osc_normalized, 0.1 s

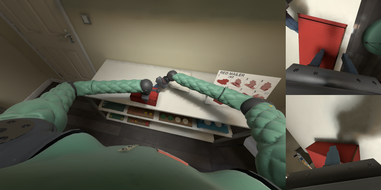R 728 37 58, -8 62 -78, -13 -78 -61, 0. L 575 80 97, 23 -1 -97, -97 5 -23, 56. Base. Head 12 54. Camera 135 16 759, 56 13 -82, 21 -98 0

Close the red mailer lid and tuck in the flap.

[0.000, 0.000, 0.000, 0.000, 0.000, 0.000, 0.99, 0.001, 0.002, -0.025, 0.005, 0.090, 0.001, 0.05, 0.000, 0.000, 0.000, 0.000, 0.000]
